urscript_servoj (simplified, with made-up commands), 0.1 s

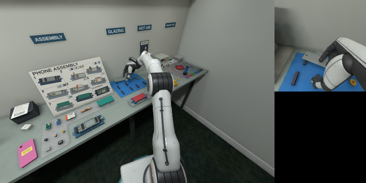R joints 13 41 61 24 66 -45, 825 11 72, -8 48 -87, 99 12 -3, 37, tips 21 26 177, 22 107 178, 9 62 105, -14 57 94, -30 56 85. Torso joints 329. Camera 23 132 581, 73 -22 -65, -29 -96 0
servoj([0.2204, 0.7103, 1.0593, 0.4243, 1.1539, -0.7787])
rq_move(186)
set_thumb([0.021, 0.026, 0.177])
set_index([0.022, 0.107, 0.178])
set_middle([0.009, 0.062, 0.105])
set_ring([-0.014, 0.057, 0.094])
set_little([-0.030, 0.056, 0.085])
set_torso([0.329])

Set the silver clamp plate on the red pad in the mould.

servoj([0.1914, 0.8282, 0.8940, 0.4097, 1.1259, -0.6771])
set_thumb([0.021, 0.027, 0.177])
set_index([0.021, 0.106, 0.178])
set_ring([-0.014, 0.056, 0.093])
